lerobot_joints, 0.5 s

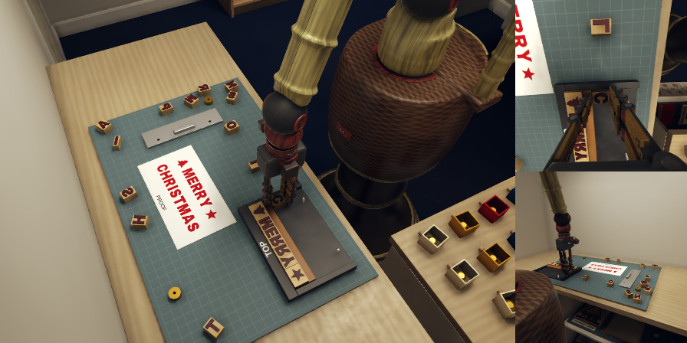R joints -14 14 41 100 0 25 -72, 496 116 53, 0 0 -100, -100 7 0, 33. Torso joints 245. Base. Camera 821 562 887, -31 -51 -80, -86 52 0
{"j1.pos": -14.0, "j2.pos": 13.9, "j3.pos": 40.8, "j4.pos": 100.1, "j5.pos": -0.1, "j6.pos": 24.7, "j7.pos": -71.7, "grip.pos": 25, "t1.pos": 245.0, "forward.pos": 0.0, "left.pos": 0.0, "turn_left.pos": 0.0}

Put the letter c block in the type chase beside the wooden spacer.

{"j1.pos": -13.7, "j2.pos": 14.2, "j3.pos": 40.7, "j4.pos": 99.8, "j5.pos": -0.2, "j6.pos": 24.8, "j7.pos": -72.0, "grip.pos": 37, "t1.pos": 245.0, "forward.pos": 0.1, "left.pos": 0.1, "turn_left.pos": 0.0}
